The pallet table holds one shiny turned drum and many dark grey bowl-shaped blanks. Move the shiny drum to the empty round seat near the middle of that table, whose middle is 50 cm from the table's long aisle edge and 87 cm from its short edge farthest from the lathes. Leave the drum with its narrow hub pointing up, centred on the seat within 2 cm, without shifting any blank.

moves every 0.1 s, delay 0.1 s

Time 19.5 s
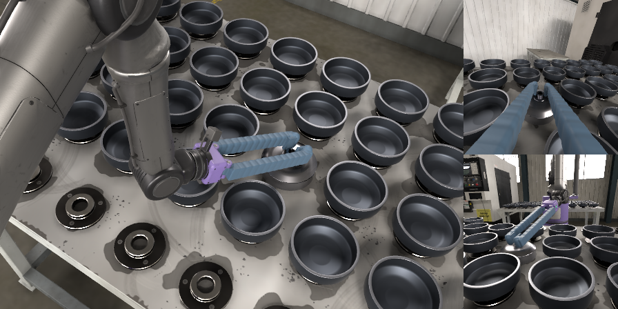C551 R558703423579536550553500415025e467559356

R499498499500500500525
hold
hold
R499500498
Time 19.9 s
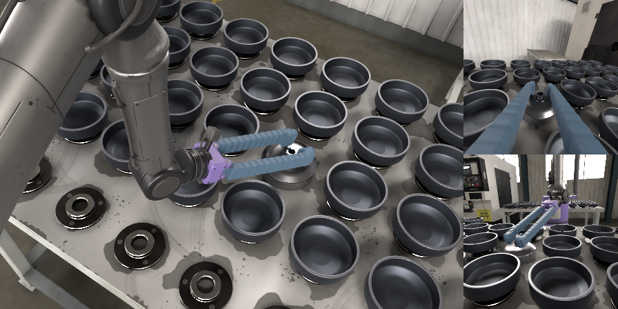C551 R558703424579535550553500415050e467559356

R498498498499500501520
R496492497498500503500
R493484495496500506500
R491475492495500509500
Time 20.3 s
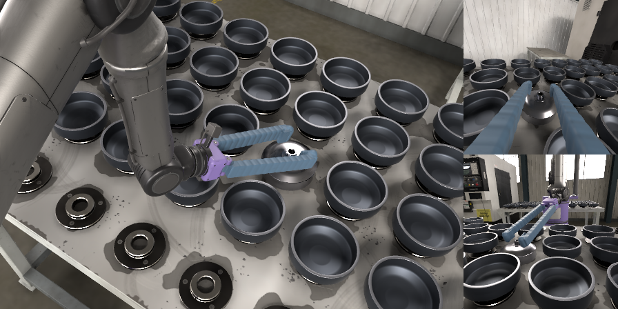C551 R557701423578539549553500415070e466556354

R489468491494500510500
R486465491493500511500
R484465490492500512500
R484467489493500511500
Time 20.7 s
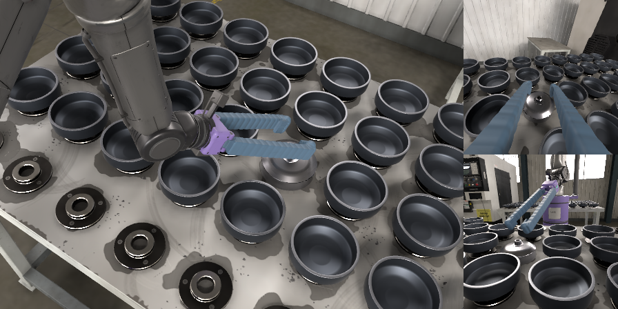C551 R552688419572553545554500416070e461534341

R485471490494500510500
R486476492495500509500
R490481493496501507500
R494488496497501504500
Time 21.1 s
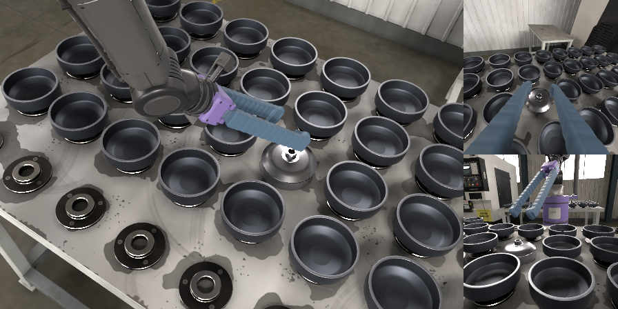C551 R546677416564565541554500416070e455516325

R497495499
hold
hold
hold
